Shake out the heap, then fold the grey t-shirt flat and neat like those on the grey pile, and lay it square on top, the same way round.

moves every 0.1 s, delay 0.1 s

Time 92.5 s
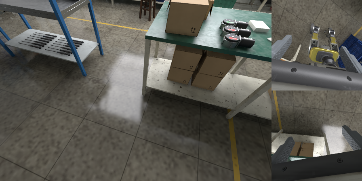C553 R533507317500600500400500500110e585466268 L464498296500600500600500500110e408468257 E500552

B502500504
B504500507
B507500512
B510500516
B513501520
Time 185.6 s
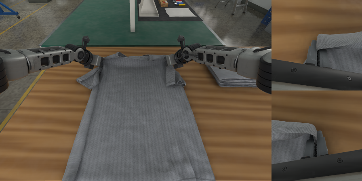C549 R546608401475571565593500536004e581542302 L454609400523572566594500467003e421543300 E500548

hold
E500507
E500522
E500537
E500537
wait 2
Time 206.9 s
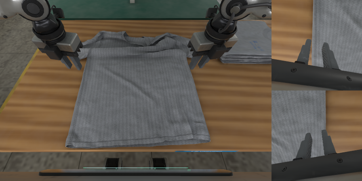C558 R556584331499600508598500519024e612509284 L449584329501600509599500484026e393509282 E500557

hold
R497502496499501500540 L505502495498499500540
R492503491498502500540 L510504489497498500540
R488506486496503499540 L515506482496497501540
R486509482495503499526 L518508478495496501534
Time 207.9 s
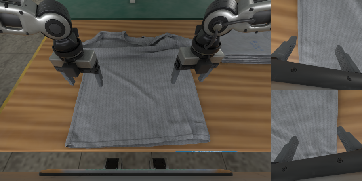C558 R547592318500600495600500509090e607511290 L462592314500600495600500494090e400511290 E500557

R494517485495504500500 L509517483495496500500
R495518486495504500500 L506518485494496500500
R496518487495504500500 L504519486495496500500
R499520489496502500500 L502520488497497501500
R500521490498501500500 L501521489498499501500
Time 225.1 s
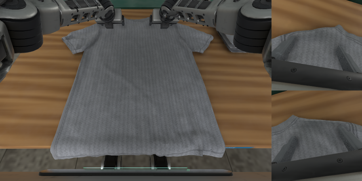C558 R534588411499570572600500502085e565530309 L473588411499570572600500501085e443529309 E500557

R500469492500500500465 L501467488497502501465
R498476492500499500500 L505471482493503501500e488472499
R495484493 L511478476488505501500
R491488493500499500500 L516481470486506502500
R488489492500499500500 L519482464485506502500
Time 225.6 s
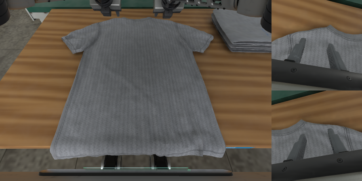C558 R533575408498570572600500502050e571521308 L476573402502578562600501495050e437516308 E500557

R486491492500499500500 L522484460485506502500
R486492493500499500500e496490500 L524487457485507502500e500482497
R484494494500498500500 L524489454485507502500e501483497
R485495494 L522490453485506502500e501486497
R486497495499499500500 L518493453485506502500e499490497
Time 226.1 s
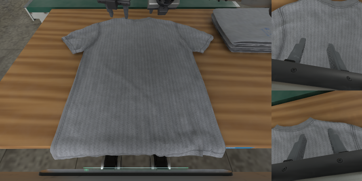C558 R525571404497570572600500505050e569517308 L488566379505592539598502483050e436507306 E500557

R489497497500499500500 L514496454485506502500e498492497
R491499499500499500500 L507499455486506502500e494494497
R492500499500499500500 L503500456487506503500e493495497
R493500500 L499502457488505504500e494495498
R494500500500499500500 L498502457488505505500
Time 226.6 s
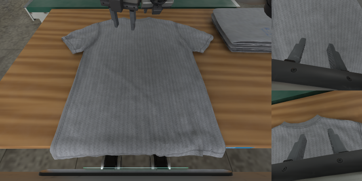C558 R519570402496570571600500507050e566516309 L493564355503599515596501471050e433503304 E500557

R495500500 L497502456488505505500
R495501500500499500500 L496503456488505505500
R495501500 L495504455488505505500
R495501500500499500500 L494505455488506504500e493497497
R496501500 L492506455488506504500
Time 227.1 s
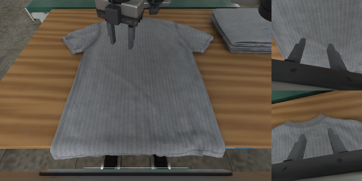C558 R517571403495570571600500508050e564517309 L491566331495600494592502462050e429503303 E500557

R496501500500499500500 L490507454489505505500
R497502501 L488509453489505505500
R498502501 L486510455489505504500
R499502500 L487509463490504504500
R499502500500499500500 L490507473493503503500e496502499
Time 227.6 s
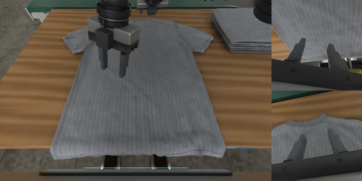C558 R515571403494570571600500509050e563518309 L485570307485596475588501452050e424505302 E500557

L495504485496502502500
hold
hold
hold
hold
B500500501
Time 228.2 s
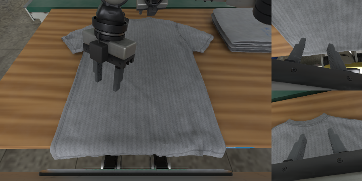C558 R515571403493570571600500510050e563518309 L483571302482594471587501450050e424504302 E500557

B499500508
B498500520
B496500535
R498500500 L499500500 B494500549
B493500560
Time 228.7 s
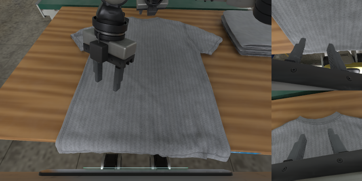C558 R515571403493570571600500510050e563518309 L483571302482594471587501451050e424504302 E500557

R498499500 B492499568
R499500500 L499500500 B492499572
B492499574
R500500500 B492500571
B492500566
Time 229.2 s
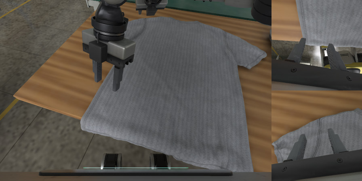C558 R514571403493570571600500510050e563518309 L483571302483594471587501450050e424504302 E500557

B493500558
B495499547
R501500500 L501500500 B496499533
R502500500 B498500519
hold
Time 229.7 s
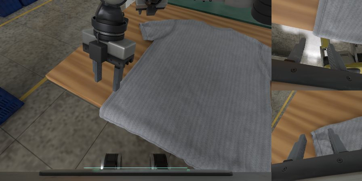C558 R515571403493570571600499510050e563518309 L483571302483594471587501450050e424504302 E500557

R502500500 L501500501
hold
hold
R499500500
hold
hold
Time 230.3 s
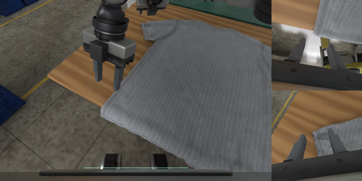C558 R515571403493570571600500510050e564518309 L483571302483594471587501450050e424504302 E500557

R499503501500500500494 L499504498501500499492
R498506503500499500500 L498508496503500498500
R496511504500498500500 L497513494505499497500
R496514505500498500500 L496516494506499496500
R496517505500498500500 L496518494506500496500
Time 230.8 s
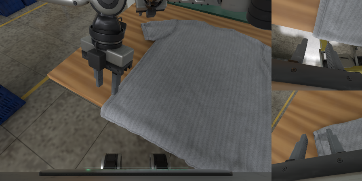C558 R514576404492570571599499512044e561521310 L482576299487596477587500451042e420506301 E500557

R496516506501498501500 L497519495506500496500
R497517505501498501500 L498519496507499496500
R498518506500498500500 L499519497507499496500
R498519505 L499520498
R498519505500499500500 L499520498502500499500
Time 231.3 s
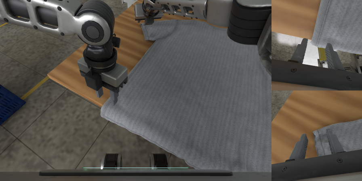C558 R512585407489570571599500515044e556529309 L481587297493599487588500452042e416510300 E500557

R499516504 L499516499e502505502
R500512503 L500511499
L500506500
R500502501
hold
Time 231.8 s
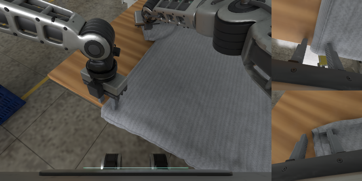C558 R512590409489569571599500516044e552534309 L481592297494599488588500452042e417512301 E500557

R500502500
hold
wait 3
R500502500500500500460 L500501500500500500460
R501502500500500500460 L501501500500500500460
R503502500499500500460 L502501499500500501469
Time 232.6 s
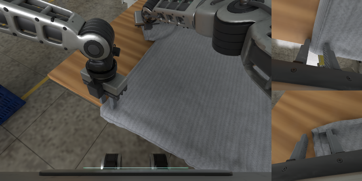C558 R512590409489569572599499516012e552534309 L481592297494599488588499452002e417512301 E500557

R503502500499500501494 L503501498
R505502501 L503501498
R505502501 L503501498
R505502500 L503501498
R505502500 L504501498
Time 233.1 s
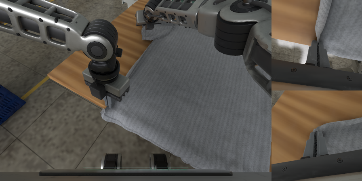C558 R514590409488569571599501516004e554534309 L483592296493599488588500452002e419512302 E500557

R505502501 L504501498
hold
R502502500
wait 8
R502495499 L500498500499500500500
R503487499499501499500 L501495500
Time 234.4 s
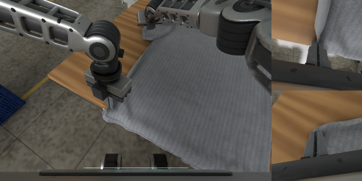C558 R515590409488569571599501516004e555534309 L484592296493599488588500452002e420512302 E500557

R504477499500502499500 L502491499
R504471497500502500500 L502488498
R508470496500503500500 L503487498499500500500
R511470495499505500500 L504487498
R514472493499506500500 L505488497499500501500
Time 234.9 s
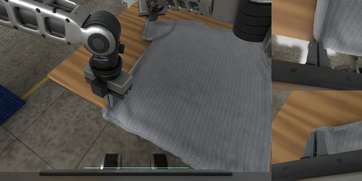C558 R518577408492570571599500512004e562523310 L485586295493599487588499452002e420509302 E500557

R516473491500506500500 L506488496499500501500
R519475490500507500500 L507489496498500501500
R520477489500508500500 L507490496498500501500
R522480488500509500500 L509491496
R524481487500509499500e516479493 L509492495499500501500
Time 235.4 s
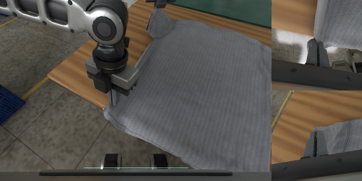C558 R527563403501570572600500498004e572512307 L488580293492598484588499452002e424507303 E500557

R525483487500510499500 L509493494498500501500
R526485486500510500500 L510494494498500501500
R527488486499511500500 L511495494498500501500e513494502
R528489485499511500500 L511495494498500501500
R528491485500511500500 L510496494498500501500
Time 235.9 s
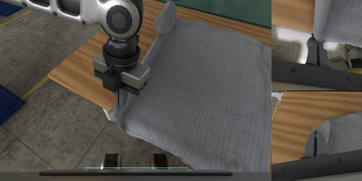C558 R541555395515570570598499480004e581504303 L494576290490598481588500452002e430504304 E500557

R530494485500511500500 L511497494498500501500
R530497484500512500500 L512498493498500501500
R530498484500512500500 L511499494498500501500
R529500484500512500500 L511500493498500501500
R530503484500512499500 L511501493498500501500
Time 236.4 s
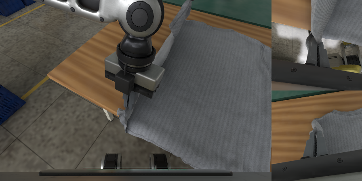C558 R557552387529569566591500459004e590501298 L500575287488597478588500452002e437505305 E500557

R530505484499512499500 L511502494498500501500
R529506484499511500500e512497492 L511502494498500501500
R528508485500511500500 L511503494498500501500
R528511485500511500500 L511504494
R527514485500511500500 L510505494499500501500
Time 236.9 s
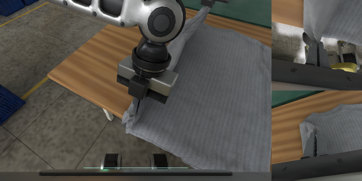C558 R573555379543569558581499441004e597501294 L506576283486596474588500452002e445506307 E500557

R525516486500510500500 L509506494498500501500
R524519487500510500500 L509508494498500501500
R523521488500509500500 L509509495
R521523488499508499500 L508509496499500501500
R519524490500507499500 L507509496
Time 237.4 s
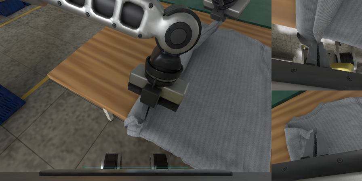C558 R586565371552569549569500428004e603505292 L511580280485595472588500452002e451510307 E500557

R516527491500506500500e507517500 L506510497499500500500
R514528493500506500500e506520501 L505511497499500500500
R511529494500505500500e503518502 L504512498
R507529496500503500500e500515503 L502512499
R504524497e499511503 L501510499
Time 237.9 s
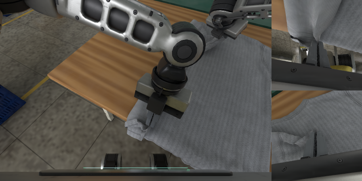C558 R594580367557569544561499421004e605514293 L513586279484594470588500452002e455514308 E500557

R502518499500501500500e498508503 L501507499499500500500
R501509500e498504502 L501504499
R500504500 L500502500
hold
hold
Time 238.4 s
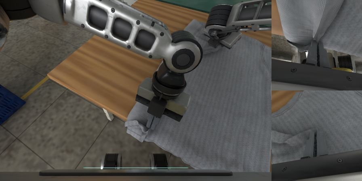C558 R595586367558569543560499420004e604516294 L514589278484594469587499452002e455515308 E500557

hold
R500501499 L502501498
R501502499500500501500 L504501497501500501500
R501503498 L505501496
R501503498 L505501496
L503501497500499500500
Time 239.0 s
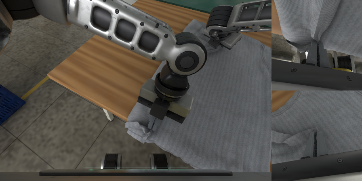C558 R595587366557570543560500420004e605517293 L515589277483594470587500451002e458515308 E500557

hold
R500501500
hold
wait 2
R500500501500499500518 L500501500500500500520
hold
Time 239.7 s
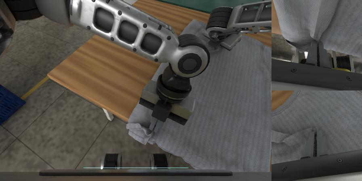C558 R595588366557570543560500420004e605517293 L516589277483594470588500452002e458515308 E500557

hold
hold
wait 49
R502500497501501500500 L500498496498500501500
R505500493 L502497491497501502500
R509500489 L506497487496501502500
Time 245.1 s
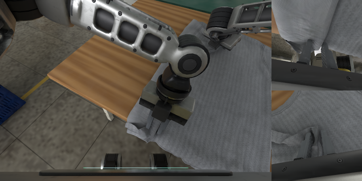C558 R595588366557569544560500420022e606517292 L516589276482593469588500452022e459516307 E500557

R511500486 L510498485496500502500
R512501483 L516499485497500501500e520502496
R512500482 L520500485
R511500483e516506484 L519500488
R509499485e514506485 L516499491
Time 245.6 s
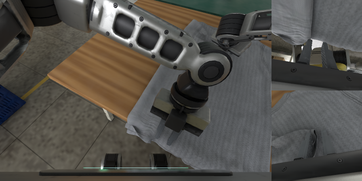C558 R601588357557569544560501420022e614518285 L523588268480591464587500451022e469517306 E500557

R506495488e511500487 L512494495
R504488491 L508488498
R503480492 L506482501
R503477493 L506478503
R502478495 L504478503
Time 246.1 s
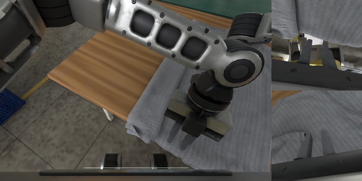C558 R604581352557569544560500420022e619516278 L529582267480591464587500451022e472514304 E500557

R500483497 L503483503
R499490499 L501490502
hold
L500500500
hold
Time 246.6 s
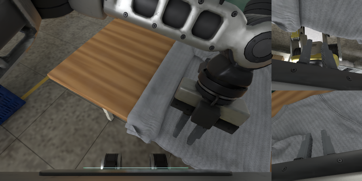C558 R604575351557569544560500420022e620514277 L530576268480591464587500451022e472512304 E500557

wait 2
L497500506501500500496
L494501513501500499500
L491501520502500499500
L488502523502500499500e484495504
L487502523503500498500
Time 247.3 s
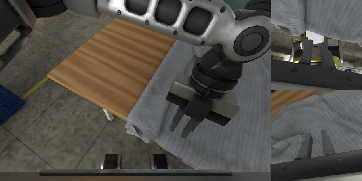C558 R604575350557569544560500420022e620514277 L527576274481592466587500452018e467511305 E500557

L486503521503500498500
L485504519503500499500
L485504517503500499500
L485504515503500499500
L484505513502500499500
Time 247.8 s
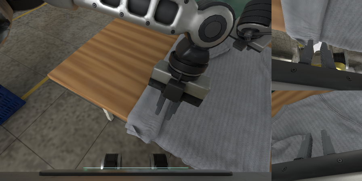C558 R604576350557569544560500420022e620514277 L519578284484594471588500452018e457511307 E500557

L482509511
L480513509
L480516506
L482518503
L485516498501500500500
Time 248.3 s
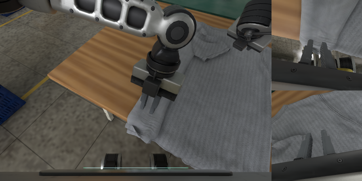C558 R604576351557569544560500420022e620514277 L509585289485595472587500452018e447514308 E500557

L487513491
L488508484e493497499
L488505480
L487502479
L487501478
